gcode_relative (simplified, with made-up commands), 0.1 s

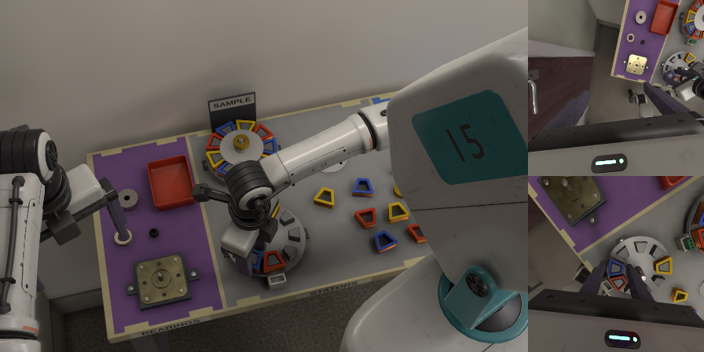R 429 76 39, 0 0 -100, 48 -88 0, 49. L 480 340 284, 0 0 -100, 0 -100 0, 128. Camera -10 344 1140, 44 -30 -85, -57 -82 -1

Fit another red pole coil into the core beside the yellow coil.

T1 G91 G1 X0.0 Y0.0 Z8.0
